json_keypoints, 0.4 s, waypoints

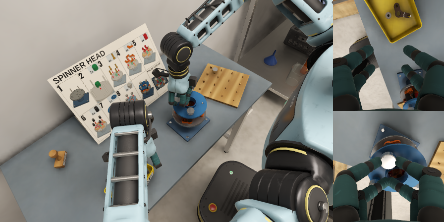R 414 32 161, -8 -2 -100, 23 -97 0, 17, tips 19 -17 129, 19 17 130, -19 4 125, -19 -5 125. L 386 275 175, 0 0 -100, 91 -42 0, 46, tips 19 31 131, 19 -31 131, -19 -32 131, -19 31 131. Base. Camera 184 406 739, 36 -44 -82, -82 -57 -5
{"right": {"points": [423.7, 34.4, 280.3, 409.5, 50.1, 160.7, 418.2, 14.1, 160.7], "thumb": [18.6, -16.6, 129.2], "index": [18.6, 16.7, 130.2], "middle": [-18.6, 4.5, 125.3], "ring": [-18.6, -4.6, 125.5]}, "left": {"points": [385.5, 275.7, 294.7, 415.8, 261.5, 174.8, 355.8, 289.2, 174.6], "thumb": [19.1, 30.8, 130.8], "index": [18.6, -31.5, 131.1], "middle": [-18.6, -31.6, 131.2], "ring": [-18.6, 31.5, 131.3]}, "base": [0.0, 0.0, 0.000]}

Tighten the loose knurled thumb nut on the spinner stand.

{"right": {"points": [431.1, 35.0, 283.6, 407.3, 38.4, 163.9, 444.6, 15.0, 164.0], "thumb": [18.6, -19.9, 129.3], "index": [18.6, 20.1, 130.3], "middle": [-18.6, 7.7, 125.5], "ring": [-18.6, -7.8, 125.6]}, "left": {"points": [385.5, 275.7, 294.6, 415.7, 261.7, 174.8, 356.0, 289.1, 174.5], "thumb": [19.1, 30.6, 130.4], "index": [18.6, -31.6, 131.1], "middle": [-18.6, -31.9, 130.7], "ring": [-18.6, 31.8, 130.9]}, "base": [-0.1, 0.0, 0.000]}
